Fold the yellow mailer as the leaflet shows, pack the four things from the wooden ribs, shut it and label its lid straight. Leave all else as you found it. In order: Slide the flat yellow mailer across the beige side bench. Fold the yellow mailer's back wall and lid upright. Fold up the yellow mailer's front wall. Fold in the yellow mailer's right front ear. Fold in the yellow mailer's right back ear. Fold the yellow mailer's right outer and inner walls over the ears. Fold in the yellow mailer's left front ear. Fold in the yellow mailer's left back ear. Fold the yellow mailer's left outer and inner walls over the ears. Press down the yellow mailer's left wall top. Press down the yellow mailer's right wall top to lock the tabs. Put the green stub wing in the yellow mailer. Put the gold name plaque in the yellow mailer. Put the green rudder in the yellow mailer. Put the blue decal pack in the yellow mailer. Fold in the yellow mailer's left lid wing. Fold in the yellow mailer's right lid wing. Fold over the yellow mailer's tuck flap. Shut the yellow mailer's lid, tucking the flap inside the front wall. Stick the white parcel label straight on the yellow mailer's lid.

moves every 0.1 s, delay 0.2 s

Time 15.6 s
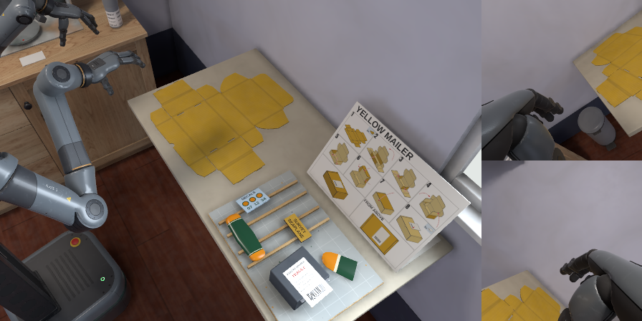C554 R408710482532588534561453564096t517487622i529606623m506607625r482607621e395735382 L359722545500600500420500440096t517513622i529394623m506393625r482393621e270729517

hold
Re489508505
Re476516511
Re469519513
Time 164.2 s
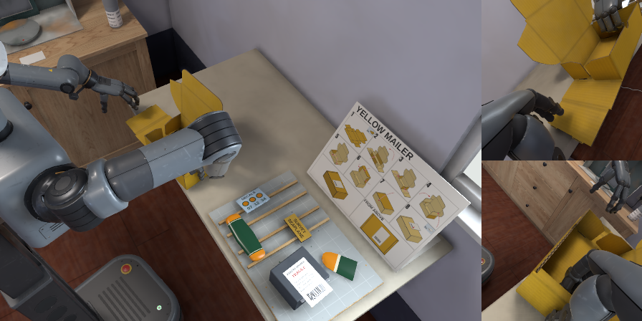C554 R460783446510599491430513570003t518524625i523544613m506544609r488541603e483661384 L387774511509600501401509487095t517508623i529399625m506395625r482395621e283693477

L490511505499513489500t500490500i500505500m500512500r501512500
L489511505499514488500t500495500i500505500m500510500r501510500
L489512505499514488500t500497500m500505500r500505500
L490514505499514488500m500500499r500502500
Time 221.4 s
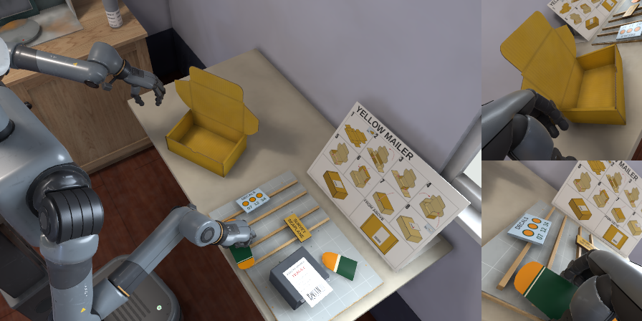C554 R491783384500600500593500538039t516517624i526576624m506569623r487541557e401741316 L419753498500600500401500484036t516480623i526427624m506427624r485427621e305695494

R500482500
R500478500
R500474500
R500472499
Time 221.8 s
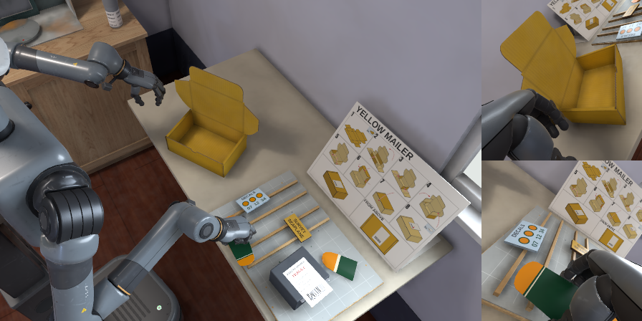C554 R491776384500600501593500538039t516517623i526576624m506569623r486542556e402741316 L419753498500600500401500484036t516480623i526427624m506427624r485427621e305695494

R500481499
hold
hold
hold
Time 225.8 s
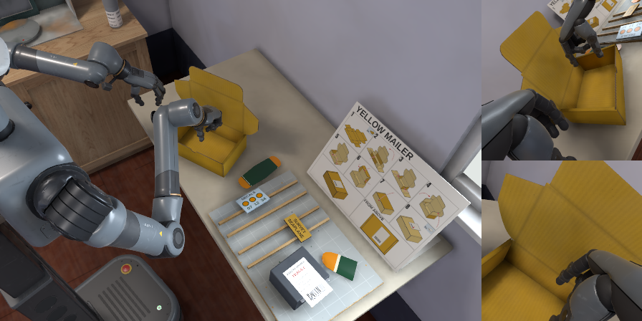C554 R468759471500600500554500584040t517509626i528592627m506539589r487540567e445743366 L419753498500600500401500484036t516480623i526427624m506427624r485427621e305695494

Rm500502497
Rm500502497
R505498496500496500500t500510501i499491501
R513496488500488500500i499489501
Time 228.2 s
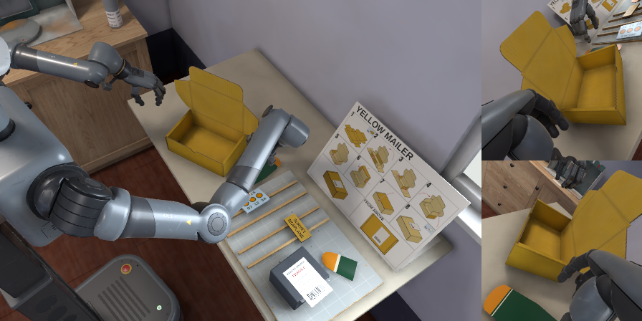C554 R513766451499600500437499578047t517503623i527589624m506544575r487540567e475719366 L419753498500600500401500484036t516480623i526427624m506427624r485427621e305695494

hold
hold
hold
R501501500
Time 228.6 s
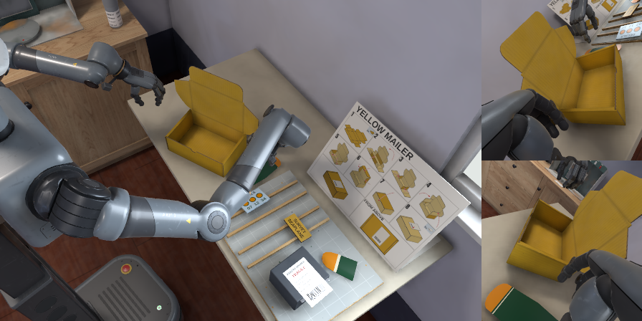C554 R513766451500600500437500577047t517503623i527589624m506544575r487540567e475718367 L419752498500600500401500484036t516480623i526427624m506427624r485427621e305695494

hold
hold
hold
R499515501500504500500
R499530501500507500500
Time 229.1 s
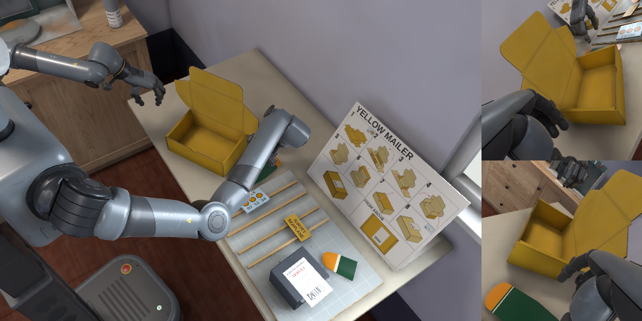C554 R513766451500600500437500577047t517503623i527589624m506544575r487540567e475718367 L419752498500600500401500484036t516480623i526427624m506427624r485427621e305695494

R498536500500508500500
R499533500500508499500
R499527501500506499500
R498521501
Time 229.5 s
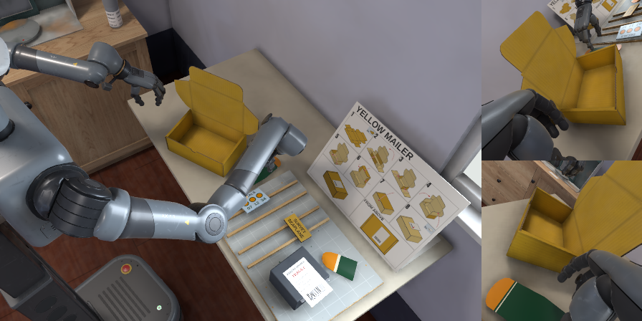C554 R513776451499600500443500582047t517503623i527589624m506544575r487540567e473721367 L419753498500600500401500484036t516480623i526427624m506427624r485427621e305695494

R498515502
R497511504
R495506506
R495504506
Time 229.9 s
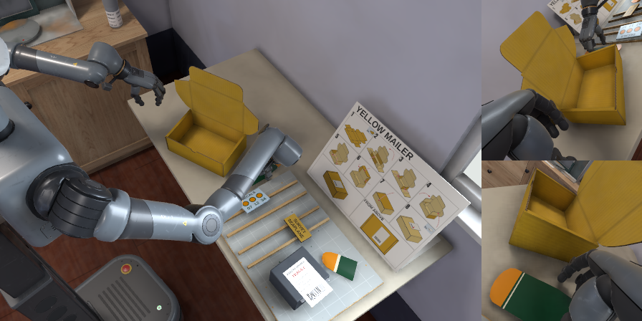C554 R512786452500600499448501585047t517503623i527589624m506544575r487540567e470724368 L419752498500600500401500484036t516480623i526427624m506427624r485427621e305695494

R496505504
Ri500503500
hold
Ri501505500
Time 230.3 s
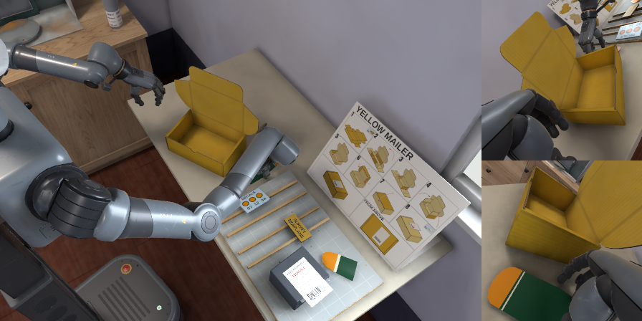C554 R510787454500600500448500585046t517503623i527586624m506544575r487540567e470724370 L419752497500600500401500484036t516480623i526427624m506427624r485427621e305695494

Rt500502498i500501496
R499507500t500505494i500498493
R499508500t500506493i500496493
R499508500t500507493i500496493
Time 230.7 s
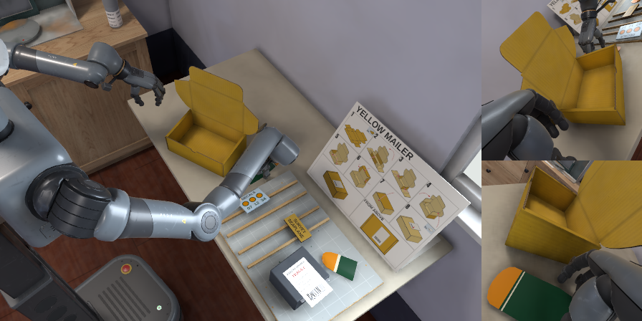C554 R510788454500600500448500585046t517502622i527587622m506544575r487540567e470724370 L419752498500600500401500484036t516480623i526427624m506427624r485427621e305695494

R499507500t500506493i500496493
R499505500501500501500t500506493i500495493
Rt500506494i500495495
Rt500505496i499495498
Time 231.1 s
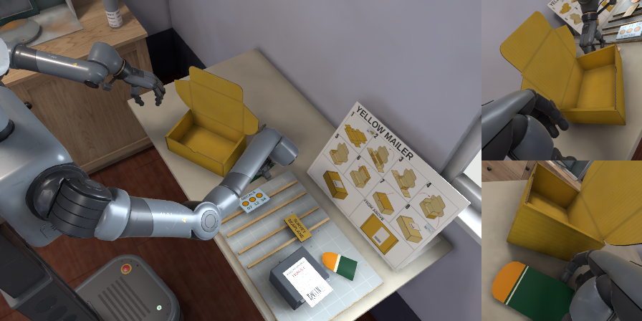C554 R510790454500600499448501585035t517510613i527581612m506544575r487540567e469724371 L419753498500600500401500484036t516480623i526427624m506427624r485427621e305695494

Rt500502501i500498501m500500499
Rt501504501i500495500m500500497r500500497
hold
Rm500500497r500500497
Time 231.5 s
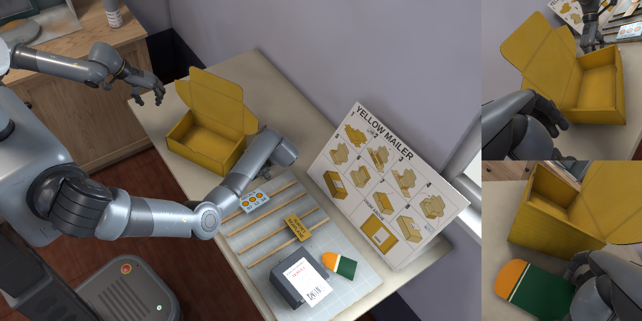C554 R510790454500600500448500585032t517513610i527580610m506544575r487540567e469724371 L419752498500600500401500484036t516480623i526427624m506427624r485427621e305695494

Rm500500497r500500497
Rm500500497r500500497
Rm500500497r500500497
Rt500503499m500500497r500500497
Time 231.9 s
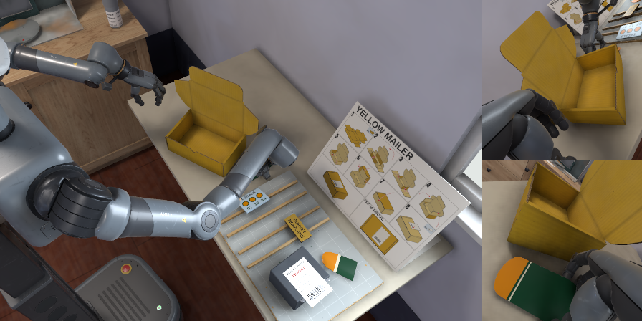C554 R510790454500600500448500585029t517514611i527576610m506544571r487540563e469724371 L419753498500600500401500484036t516480623i526427624m506427624r485427621e305695494

Rm500500497
R500500499m500500497r500501498
hold
Rm500500498r500501499
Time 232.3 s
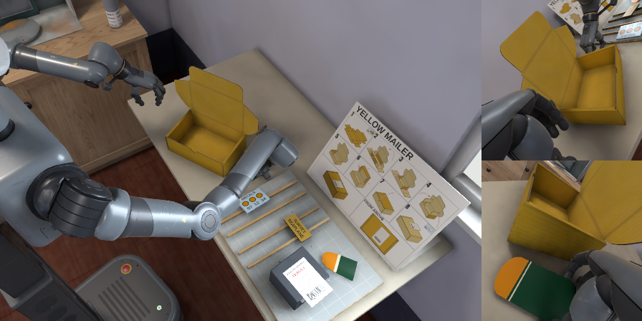C554 R510790454500600500448500585029t517514610i527576610m506544567r487540559e469724371 L419753498500600500401500484036t516480623i526427624m506427624r485427621e305695494

Rr500501499
R500497500
R500493500
R500491500
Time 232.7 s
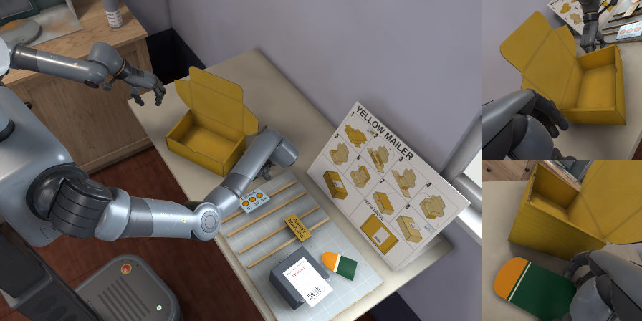C554 R510790454500600500448500585029t517514610i527577610m506544565r487542558e469724370 L419753498500600500401500484036t516480623i526427624m506427624r485427621e305695494

R499491500
R499493500
hold
hold
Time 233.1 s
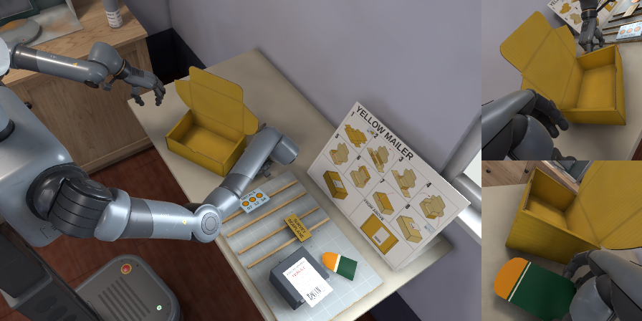C554 R510787454500600500448500585029t517514610i527577610m506544565r487542558e470724369 L419753498500600500401500484036t516480623i526427624m506427624r485427621e305695494

R500499500
R500499500
R500492497500504500500
R500480492500510500500
R498474490500514500500
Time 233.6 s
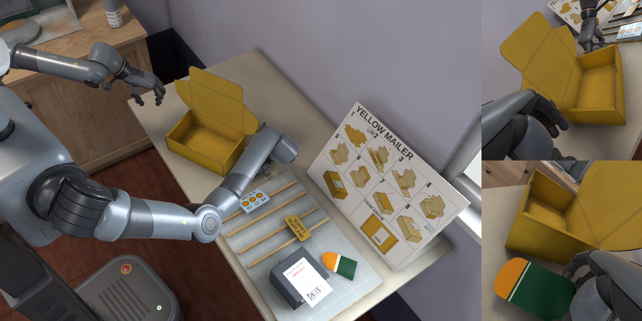C554 R510786454500600500448500585029t517514610i527577610m506544565r487542558e470724369 L419753498500600500401500484036t516480623i526427624m506427624r485427621e305695494

R495475491500516500500
R493478494500517500500
R491482497500518500500
R489485499500518500500
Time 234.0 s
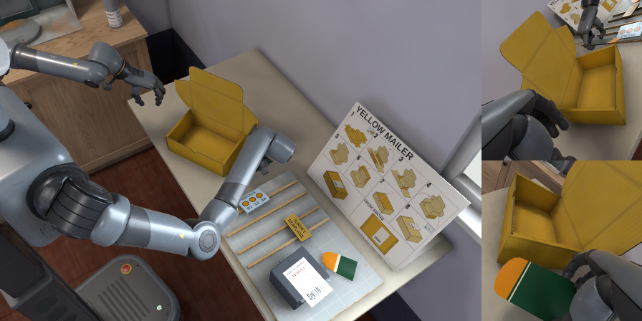C554 R509777451500600500465500594029t517514610i527577610m506544565r487542558e468728358 L419752498500600500401500484036t516480623i526427624m506427624r485427621e305695494

R488487500500518501500
R486488502500518501500
R484489504500518500500
R482492507500518500500
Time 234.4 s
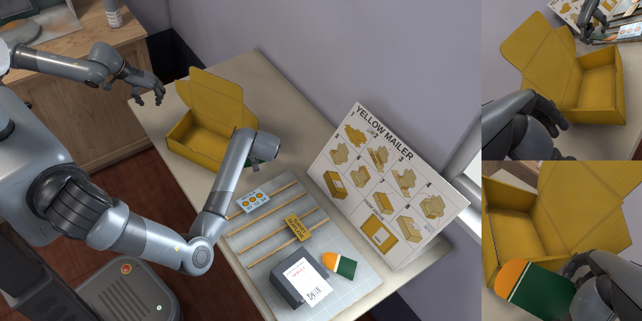C554 R505770450500600500492500600029t517514610i527577610m506544565r487542558e464732351 L419753498500600500401500484036t516480623i526427624m506427624r485427621e305695494

R480494510500518500500
R477496512500518500500
R476497514500518500500
R474499516500518500500
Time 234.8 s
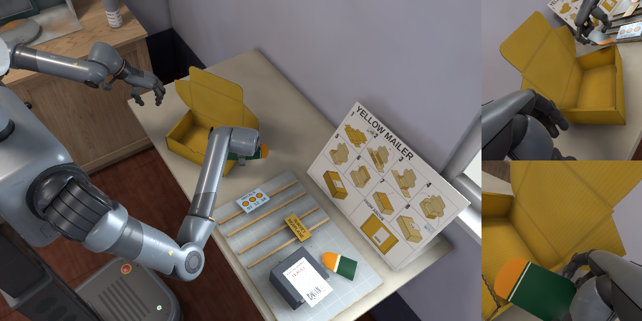C554 R497766453500600500519500598029t517514610i527577610m506544565r487542558e458737351 L419753498500600500401500484036t516480623i526427624m506427624r485427621e305695494

R474500517500518500500
R473501518500516500500
R471502519500514500500
R470505521500511499500
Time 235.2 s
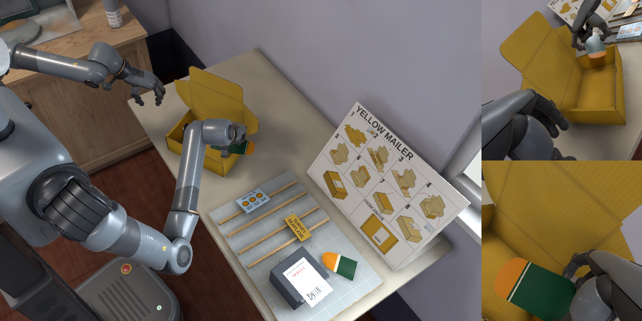C554 R486765460499600500546500589029t517514610i527577610m506544565r487542558e450742357 L419753498500600500401500484036t516480623i526427624m506427624r485427621e305695494

R470508523500508499500e492500517
R473513522500505500500e500498513
R479520517500503500500e500498509
R487527511e505498502
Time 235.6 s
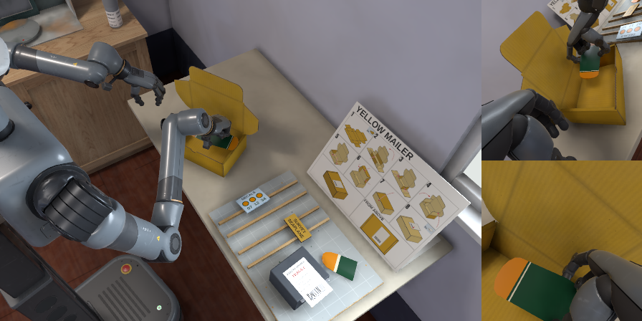C554 R474767469500600500560500580029t517514610i527577610m506544565r487542558e444744365 L419752498500600500401500484036t516480623i526427624m506427624r485427621e305695494

R494531506e505498498
R498531502e500500497
R499527500e497502497
R499522500e497502498
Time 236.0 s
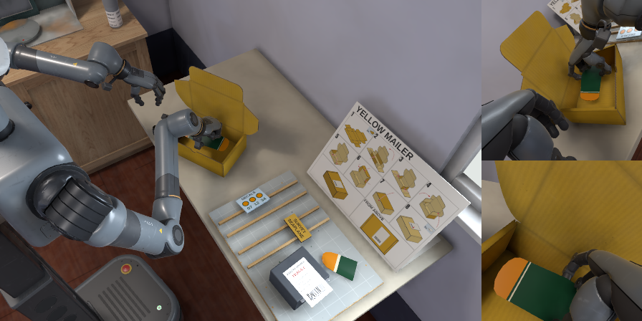C554 R467778475500600499563500578029t517514610i527577610m506544565r487542558e445743367 L419753498500600500401500484036t516480623i526427624m506427624r485427621e305695494

R500518500e497502499
R500512500e498501499
R500506500
hold
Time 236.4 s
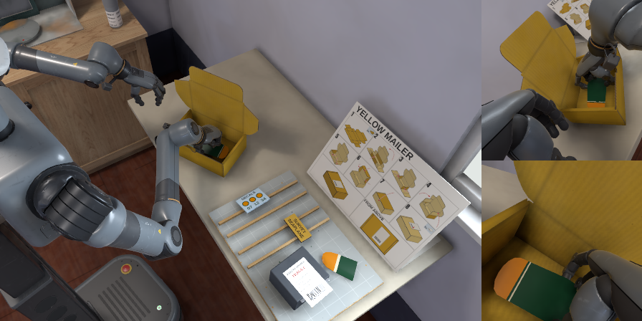C554 R467788475500600499563500578029t517514610i527577610m506544565r487542558e444743366 L419753498500600500401500484036t516480623i526427624m506427624r485427621e305695494

R500500499
hold
R500500500500501500500t500502501i500499501m500500501r500500501
R500499500t500498508i500504508m500500502r500499504
R500497500t500490513i501508513m500499507r500498507
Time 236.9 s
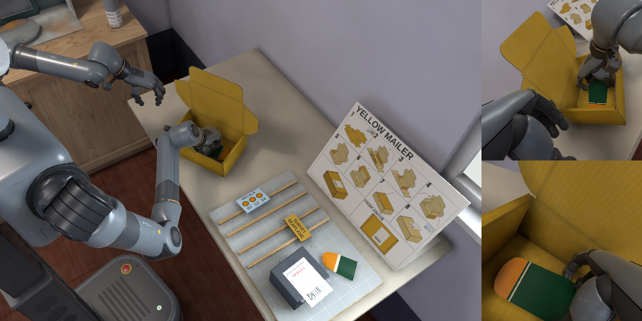C554 R467790475500600500563500578030t517514610i527577610m506544565r487542558e444743366 L419753498500600500401500484036t516480623i526427624m506427624r485427621e305695494

R500497500t500487512i501513512m500500506r500498507
R500501498t500485507m500500506r500499505
R499505497t500484502m500500505
R499505497i500501501m500500503
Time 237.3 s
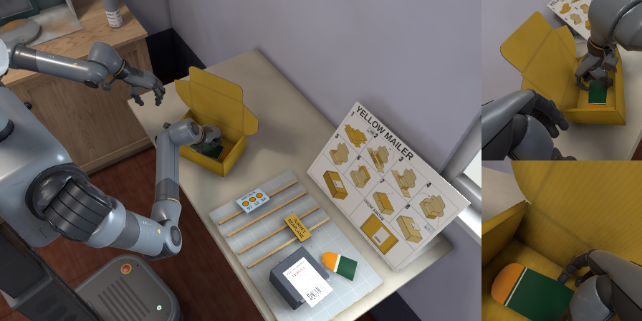C554 R467787476500600500563500577034t517514621i527586623m506543570r487540564e444743367 L419752498500600500401500484036t516480623i526427624m506427624r485427621e305695494

R499504498t501490499
R500492498
R500470499t500498499
R501454499t499502500
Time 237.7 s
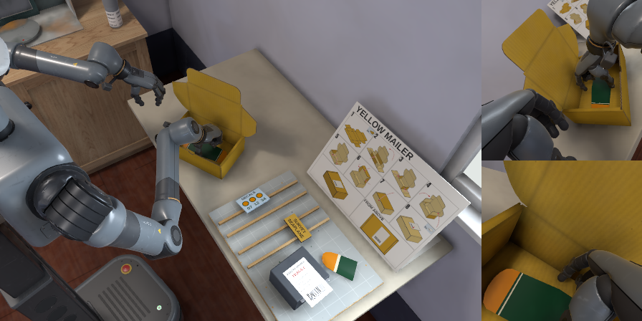C554 R467786475500600500563501577050t517500624i528591625m506544575r487540566e444743367 L419753498500600500401500484036t516480623i526427624m506427624r485427621e305695494

R502451497t499503501
R506457492500499500500e512494501
R513464486
R520474478500499500500t500501500
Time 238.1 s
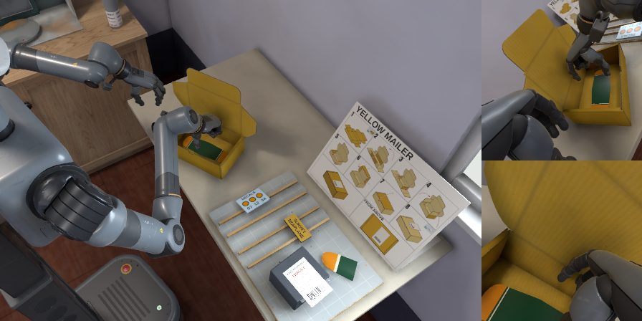C554 R467770475500600500563500577051t517500623i528591625m506544575r487540566e446742368 L419753498500600500401500484036t516480623i526427624m506427624r485427621e305695494

R526482471500498500500
R531488466499497500500
R533492463499497500500
R534494463500498500500
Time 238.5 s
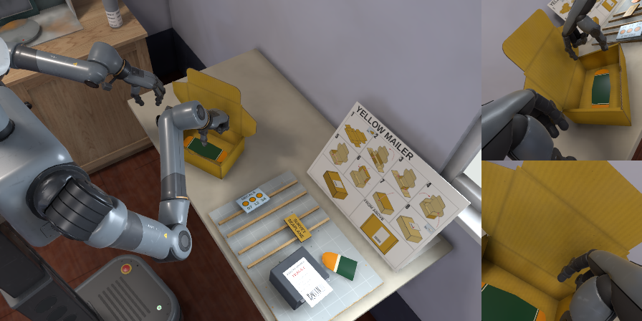C554 R475758466500600501561499579049t517501624i528591625m506544575r487540566e451741362 L419753498500600500401500484036t516480623i526427624m506427624r485427621e305695494

R534494462500498500500
R526495471500498500500
R512497487
R503499497
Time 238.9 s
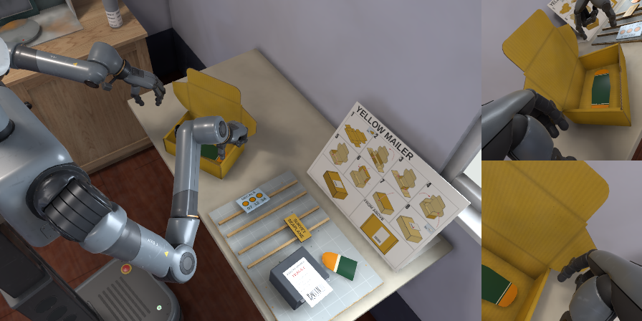C554 R490755449500600500558500581049t517501624i528591625m506544575r487540566e454739348 L419753498500600500401500484036t516480623i526427624m506427624r485427621e305695494

R500500501499500500500
hold
hold
hold
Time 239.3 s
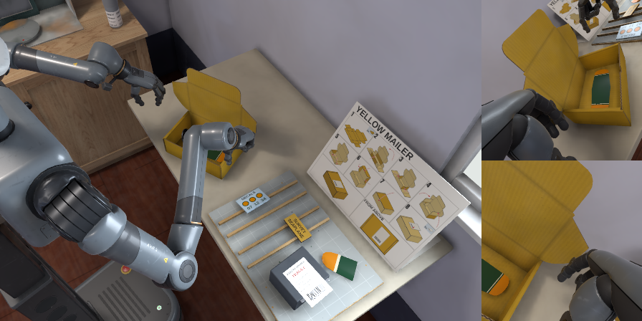C554 R493754446500600500558500582049t517501624i528591625m506544575r487540566e455739345 L419753498500600500401500484036t516480623i526427624m506427624r485427621e305695494

R514502483500503500500t500502499i500498499
R528503468500507500500t500506494i500493491
R534504462500508500500t500509490i499490487
R534504462500508500500t500504493i500496493
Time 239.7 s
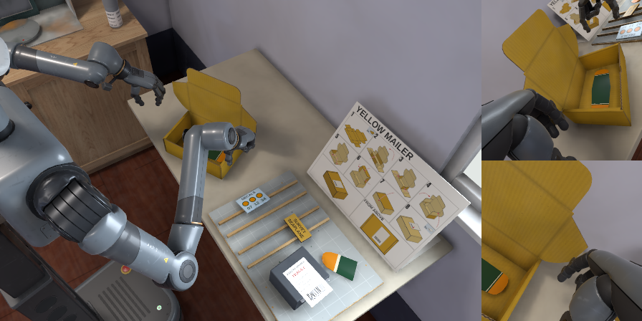C554 R495755443500600500559500581048t517502623i528590625m506544575r487540566e455739344 L419753498500600500401500484036t516480623i526427624m506427624r485427621e305695494

R534504462500508500500t500503493i500498495
R533504462500508500500t500501500i500499499
R533504463500507500500t500504500i500495498m500500498r500501498
R533504462500508500500t500501500i500499500m500500501r500500501
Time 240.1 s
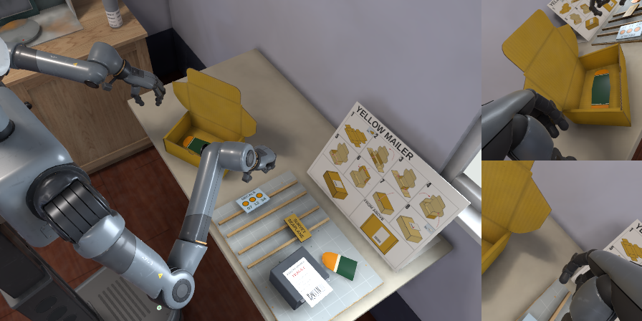C554 R510756426500600500568500573037t517510615i527582615m506544575r487540566e453737333 L419752498500600500401500484036t516480623i526427624m506427624r485427621e305695494

R533504462500508500500t500503499i500498500m500500499r500500499
R533505462499508500500t500500497i500502499m500500501r500500501
R534504463499508499500t499500500i500500499
R533504464500508499500t500502500i500497499m500500498r500500498
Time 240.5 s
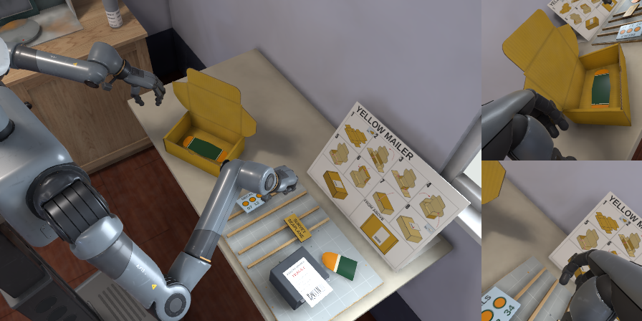C554 R524758409499600501576500565032t517512614i527579613m506544574r487540566e452735326 L419753498500600500401500484036t516480623i526427624m506427624r485427621e305695494

R533504463500508500500t500499498i500501500m500500501r500500501e504492489
R530504465500507500500m500500501
R519502478
R506500493
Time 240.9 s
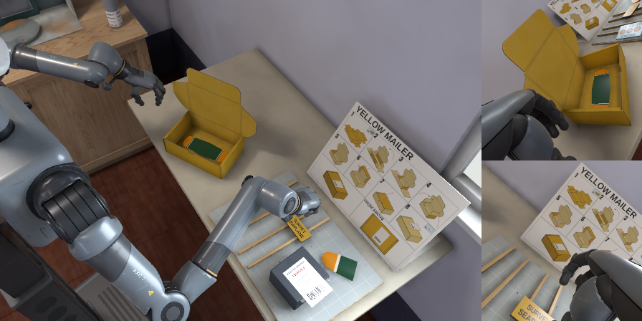C554 R538760393499600500584500555030t517514613i527578612m506544573r487540565e453732321 L419753498500600500401500484036t516480623i526427624m506427624r485427621e305695494

hold
R499499501
hold
hold
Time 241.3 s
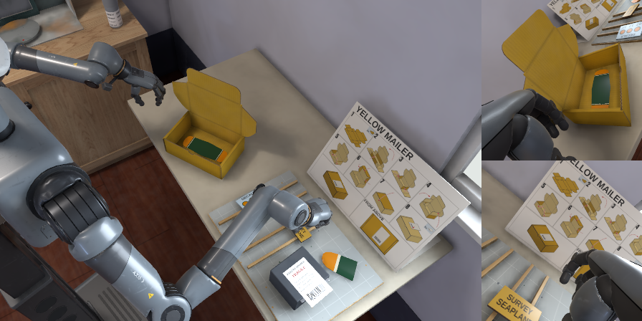C554 R543761387500600500585500552034t517512611i527580612m506544575r487540567e454731320 L419752498500600500401500484036t516480623i526427624m506427624r485427621e305695494

R496515507
R492530514
R492534515
R494531512
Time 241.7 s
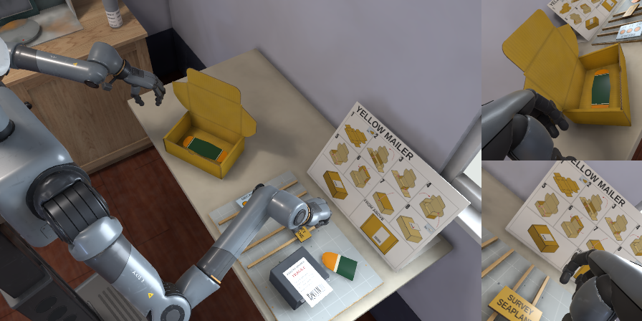C554 R543763388500600500585500552034t517512611i527580612m506544575r487540567e453732321 L419752498500600500401500484036t516480623i526427624m506427624r485427621e305695494

R496528508
R498525503
R499523501
R499521500
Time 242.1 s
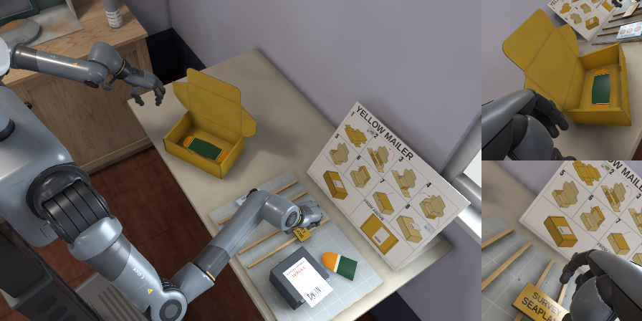C554 R540777394500600500585500552034t517512611i527580612m506544575r487540567e450736324 L419753498500600500401500484036t516480623i526427624m506427624r485427621e305695494

R500513500
hold
hold
hold
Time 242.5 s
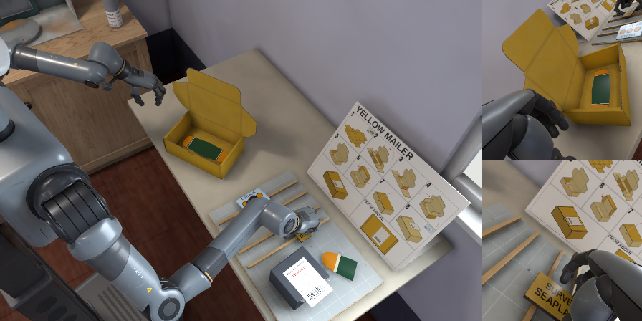C554 R540785394500600500585500552034t517512611i527580612m506544575r487540567e449738326 L419753498500600500401500484036t516480623i526427624m506427624r485427621e305695494

R500501500t500506497i500495497
R500502500
hold
Rt500503499i500497499
Rt500505500i500494500
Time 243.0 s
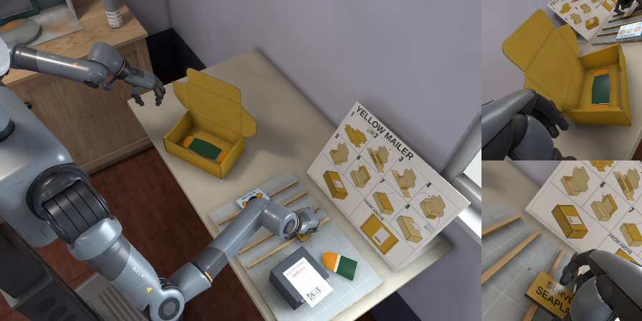C554 R540786394500600500585500552027t517517608i527576610m506544575r487540567e449738326 L419753498500600500401500484036t516480623i526427624m506427624r485427621e305695494

hold
Rt500502500i500497500
Rt500500499i500498498m500500499r500500499
Rt501502499i500497498m500500497r500500497
